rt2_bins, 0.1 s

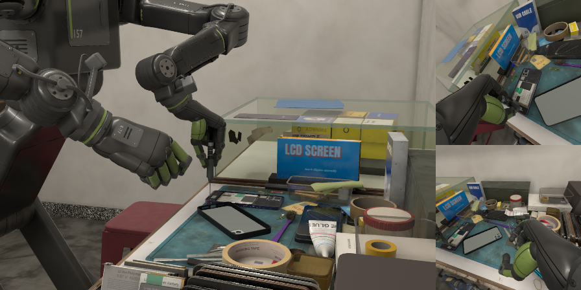R 370 -243 135, 0 65 -76, 100 0 0, 16, tips 17 25 107, 17 69 108, 6 44 74, -10 40 66, -21 39 59. L 368 10 98, 6 -3 -100, -65 -76 -1, 2, tips 17 -34 124, 16 -56 126, 6 -45 62, -10 -44 56, -20 -38 54. Base. Camera 690 -953 349, -29 93 -21, 95 30 -1

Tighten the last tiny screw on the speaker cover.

0 128 128 128 128 128 128 212 128 128 128 128 128 128 128 128 128 128 128 128 128 128 128 128 128 128 128 127 164 255 128 128 128 128 128 128 128 128 128 128 128 128 128 128 128 128 128 128
